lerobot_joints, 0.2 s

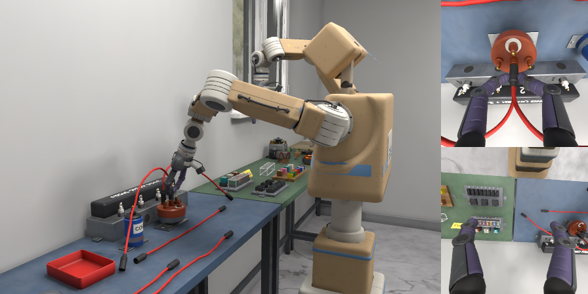R joints 152 7 -127 85 -73 62 67, 373 -166 341, 0 0 -100, 0 100 0, 126, tips 0 -74 146, 0 74 147. L joints 113 25 -121 88 -58 -1 63, 543 240 121, 41 0 -91, 1 100 0, 9, tips 0 12 144, 0 -14 145. Torso joints 504. Base. Camera -180 1325 465, 44 -89 -15, -90 -44 0
{"right_j1.pos": 151.9, "right_j2.pos": 6.8, "right_j3.pos": -126.5, "right_j4.pos": 85.4, "right_j5.pos": -73.1, "right_j6.pos": 61.6, "right_j7.pos": 67.4, "right_grip.pos": 100, "right_thumb_x.pos": 0.0, "right_thumb_y.pos": -74.4, "right_thumb_z.pos": 146.1, "right_index_x.pos": 0.0, "right_index_y.pos": 73.6, "right_index_z.pos": 146.7, "left_j1.pos": 113.4, "left_j2.pos": 24.7, "left_j3.pos": -121.3, "left_j4.pos": 88.2, "left_j5.pos": -57.7, "left_j6.pos": -0.7, "left_j7.pos": 63.1, "left_grip.pos": 7, "left_thumb_x.pos": 0.0, "left_thumb_y.pos": 11.6, "left_thumb_z.pos": 144.3, "left_index_x.pos": 0.0, "left_index_y.pos": -14.1, "left_index_z.pos": 145.3, "t1.pos": 503.7, "forward.pos": 0.0, "left.pos": 0.0, "turn_left.pos": 0.0}

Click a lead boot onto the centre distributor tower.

{"right_j1.pos": 151.8, "right_j2.pos": 6.4, "right_j3.pos": -127.1, "right_j4.pos": 84.7, "right_j5.pos": -73.0, "right_j6.pos": 62.0, "right_j7.pos": 66.9, "right_grip.pos": 100, "right_thumb_x.pos": 0.0, "right_thumb_y.pos": -74.4, "right_thumb_z.pos": 146.1, "right_index_x.pos": 0.0, "right_index_y.pos": 73.6, "right_index_z.pos": 146.8, "left_j1.pos": 111.2, "left_j2.pos": 24.3, "left_j3.pos": -121.9, "left_j4.pos": 87.1, "left_j5.pos": -56.5, "left_j6.pos": -1.3, "left_j7.pos": 62.5, "left_grip.pos": 0, "left_thumb_x.pos": 0.0, "left_thumb_y.pos": -27.4, "left_thumb_z.pos": 115.3, "left_index_x.pos": 0.0, "left_index_y.pos": 38.9, "left_index_z.pos": 97.3, "t1.pos": 502.8, "forward.pos": 0.1, "left.pos": -0.1, "turn_left.pos": 0.0}
